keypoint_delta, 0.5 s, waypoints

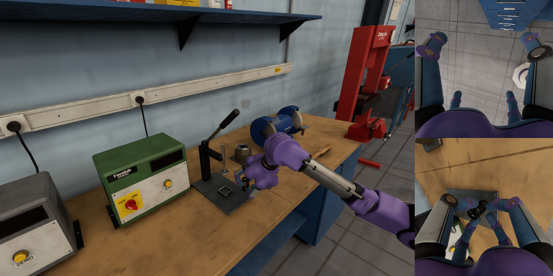R 130 515 634, -28 85 45, -29 37 -88, 31, tips 0 -31 178, 20 0 173, 0 20 173, -29 3 177. L -79 210 -235, -41 91 6, 1 -6 100, 195, tips 0 110 179, 110 0 179, 0 -110 179, -110 0 179. Camera 589, -3 41 91, 100 8 0

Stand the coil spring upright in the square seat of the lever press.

R455500490479505479494494504t500508496i500500500m500500500r507491497 L500500500500499500500500501
